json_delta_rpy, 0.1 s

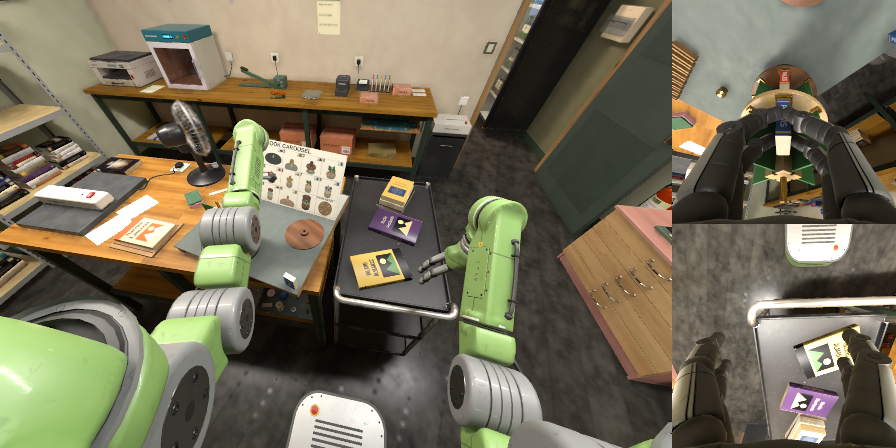R 469 -247 215, 0 0 -100, 0 100 0, 126, tips 18 -74 147, 18 74 147, -18 74 147, -18 -74 147. L 612 424 250, -19 29 -94, -84 -55 0, 0, tips 19 5 146, 18 -8 146, -18 -15 147, -18 14 147. Base. Head 10 48. Camera 112 14 792, 66 12 -75, 17 -98 0

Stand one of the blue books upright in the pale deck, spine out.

{"left": {"position": {"x": -0.5, "y": 0.1, "z": -2.7}}}
